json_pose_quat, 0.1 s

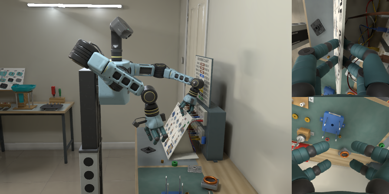R 252 -445 287, 18 6 -98, -30 96 0, 31, tips 19 -24 109, 19 24 109, -19 24 109, -19 -24 109. L 483 158 247, -35 5 -93, 93 6 -35, 0, tips 19 5 129, 19 -8 129, -19 -10 129, -19 4 130. Base. Camera 153 -1497 713, 4 98 -21, 100 -4 1
{"right": {"position": [0.252, -0.445, 0.287], "rotation": [0.096, -0.149, 0.984, 0.017], "gripper": 0.031, "thumb": [0.019, -0.024, 0.109], "index": [0.019, 0.024, 0.109], "middle": [-0.019, 0.024, 0.109], "ring": [-0.019, -0.024, 0.109]}, "left": {"position": [0.483, 0.158, 0.247], "rotation": [0.147, -0.677, -0.714, 0.107], "gripper": 0.000, "thumb": [0.019, 0.005, 0.129], "index": [0.019, -0.008, 0.129], "middle": [-0.019, -0.010, 0.129], "ring": [-0.019, 0.004, 0.130]}, "base": [0.000, 0.000, 0.000]}

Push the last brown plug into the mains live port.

{"right": {"rotation": [0.096, -0.149, 0.984, 0.016], "index": [0.019, 0.023, 0.109], "middle": [-0.019, 0.023, 0.109]}, "left": {"rotation": [0.148, -0.677, -0.714, 0.105], "gripper": 0.003, "thumb": [0.019, 0.009, 0.129], "index": [0.019, -0.012, 0.129], "middle": [-0.019, -0.013, 0.129], "ring": [-0.019, 0.007, 0.130]}}
